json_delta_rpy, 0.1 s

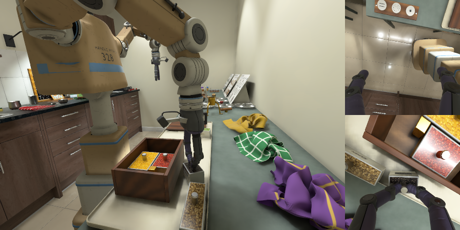R 425 -374 66, 0 0 -100, -28 96 0, 6, tips 0 -9 145, 0 14 146. L 242 418 278, 0 0 -100, 0 -100 0, 126, tips 0 75 146, 0 -74 147. Base. Camera 397 -759 295, -5 97 -24, 100 4 -5

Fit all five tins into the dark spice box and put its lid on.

{"right": {"position": {"x": -0.4, "y": 0.0, "z": 14.0}, "rotation": {"roll": 0.0, "pitch": 0.0, "yaw": -0.2}, "grip": 0.00, "thumb": {"thumb_x": 0.0, "thumb_y": -4.5, "thumb_z": 3.0}, "index": {"index_x": 0.0, "index_y": 6.0, "index_z": 4.5}}}
